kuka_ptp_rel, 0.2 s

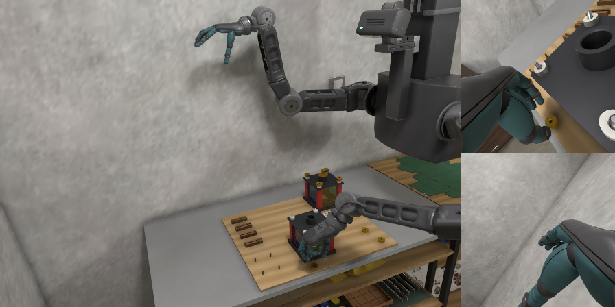R joints 88 13 -9 81 10 -94 8, 666 -286 709, 59 -6 -80, 80 -7 59, 96, tips 15 -12 123, 21 106 124, 4 106 125, -13 107 122. L joints 61 49 -88 113 31 -58 63, 507 129 67, 0 0 -100, -96 27 0, 38, tips 15 -21 124, 23 -73 125, 6 -73 125, -10 -40 66. Torso joints 358. Base. Camera 970 881 830, -25 -88 -39, -94 31 -10

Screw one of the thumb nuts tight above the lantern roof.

L: PTP_REL {A1 -0.94, A2 -0.61, A3 -0.12, A4 -1.04, A5 -1.19, A6 0.39, A7 0.73}
L: GRIP(37.8)
